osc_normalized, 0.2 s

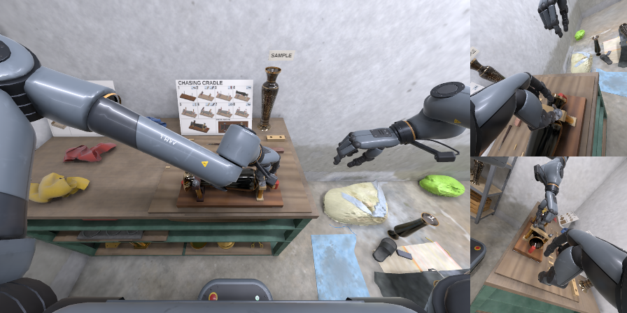R 463 -352 222, 5 24 -97, 17 95 24, 20, tips 17 21 124, 26 72 125, 6 44 75, -13 41 66. L 429 -97 189, -1 -2 -100, -71 70 0, 8, tips 14 -31 122, 25 -68 125, 6 -44 75, -13 -40 67. Base. Head 0 47. Camera 130 0 603, 68 0 -73, 0 -100 0

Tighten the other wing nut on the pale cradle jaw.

[0.000, 0.000, 0.000, 0.000, 0.000, 0.000, 0.58, 0.000, 0.000, 0.000, 0.000, 0.000, 0.000, 0.000, 0.000, 0.000, 0.000, 0.000, 0.000, 0.000, 0.000, 0.028, 0.005, 0.000, 0.002, 0.75, 0.016, 0.020, 0.009, 0.000, 0.000, 0.000, 0.000, 0.000, 0.000, 0.000, 0.000, 0.000, 0.001, 0.000, 0.001, 0.000, 0.000]
